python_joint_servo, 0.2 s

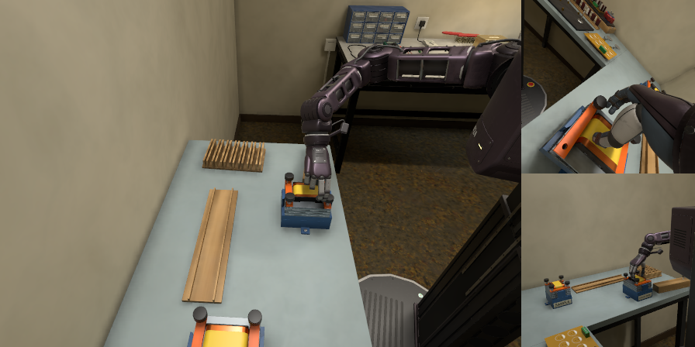R joints 79 21 -96 90 109 -54 -53, 425 73 121, 0 0 -100, -37 93 0, 44, tips 13 12 104, 19 72 105, 6 67 105, -8 34 56, -18 33 50. Torso joints 750. Base. Camera 382 652 662, 25 -71 -66, -94 -34 1
arm.servo_j([1.374, 0.368, -1.678, 1.579, 1.897, -0.943, -0.925])
arm.gripper.move(0.044)
arm.move_thumb(0.013, 0.012, 0.104)
arm.move_index(0.019, 0.072, 0.105)
arm.move_middle(0.006, 0.067, 0.105)
arm.move_ring(-0.008, 0.034, 0.056)
arm.move_little(-0.018, 0.033, 0.050)
torso.move(0.750)
base.move(0.000, 0.000, 0.000)

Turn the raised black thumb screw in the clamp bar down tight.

arm.servo_j([1.377, 0.434, -1.688, 1.673, 1.871, -0.930, -0.896])
arm.gripper.move(0.038)
arm.move_index(0.019, 0.061, 0.104)
arm.move_middle(0.006, 0.066, 0.105)
